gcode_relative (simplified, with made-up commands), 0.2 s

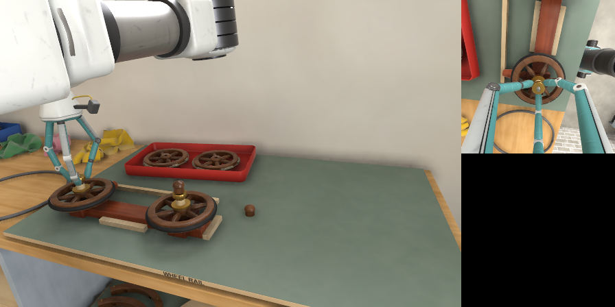R 410 90 104, -1 0 -100, -94 35 1, 24, tips 0 -18 199, 17 9 199, -15 10 199. Base. Camera -73 -492 415, 86 34 -38, 35 -94 -6

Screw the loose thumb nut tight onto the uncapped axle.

G91 G1 X-0.1 Y-0.7 Z-0.1 A-0.3 B-0.2 C-24.5 S9.6
M100 (index) -1.1 -0.4 -0.9
